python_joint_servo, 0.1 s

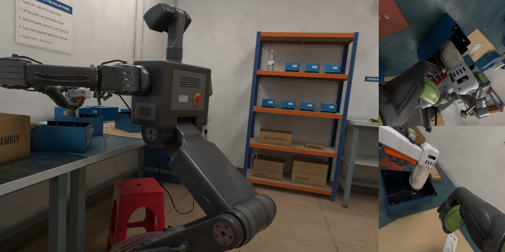R joints 78 29 -61 96 72 -71 12, 535 -21 870, 7 10 -99, 64 76 12, 0, tips 21 44 80, 18 48 124, 6 43 75, -10 40 66, -22 39 60. L joints 87 65 -89 97 151 -64 105, 459 150 907, -2 -98 20, 6 20 98, 49, tips 15 -15 124, 21 -79 125, 4 -78 125, -13 -76 122, -27 -74 109. Torso joints 228. Base. Camera -738 839 965, 61 -78 -12, -78 -62 7
right.servo_j([1.355, 0.510, -1.057, 1.679, 1.259, -1.234, 0.216])
right.gripper.move(0.000)
right.move_thumb(0.021, 0.044, 0.080)
right.move_index(0.018, 0.048, 0.124)
right.move_middle(0.006, 0.043, 0.075)
right.move_ring(-0.010, 0.040, 0.066)
right.move_little(-0.022, 0.039, 0.060)
left.servo_j([1.522, 1.134, -1.550, 1.687, 2.631, -1.114, 1.838])
left.gripper.move(0.049)
left.move_thumb(0.015, -0.015, 0.124)
left.move_index(0.021, -0.079, 0.125)
left.move_middle(0.004, -0.078, 0.125)
left.move_ring(-0.013, -0.076, 0.122)
left.move_little(-0.027, -0.074, 0.109)
torso.move(0.228)
base.move(0.000, 0.000, 0.000)

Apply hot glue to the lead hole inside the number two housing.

right.move_thumb(0.021, 0.044, 0.081)
right.move_index(0.018, 0.047, 0.125)
right.move_ring(-0.010, 0.039, 0.067)
left.servo_j([1.519, 1.129, -1.548, 1.678, 2.634, -1.117, 1.832])
left.gripper.move(0.034)
left.move_thumb(0.013, -0.026, 0.123)
left.move_index(0.021, -0.072, 0.125)
left.move_middle(0.004, -0.073, 0.124)
left.move_ring(-0.012, -0.073, 0.121)
